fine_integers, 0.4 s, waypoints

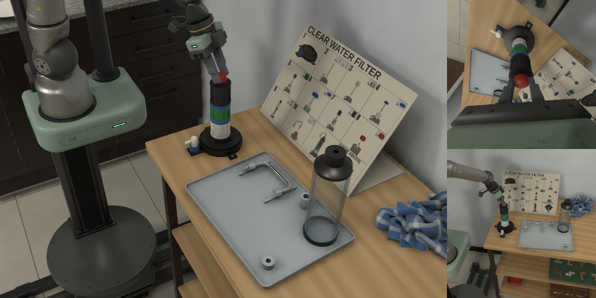R 329 350 227, 30 22 -93, -58 82 0, 31. Base. Camera 1289 -148 906, -67 35 -65, 47 88 0
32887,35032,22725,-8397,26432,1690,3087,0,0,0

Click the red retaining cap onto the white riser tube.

32901,35026,22165,-8391,26437,1693,1422,4,17,0
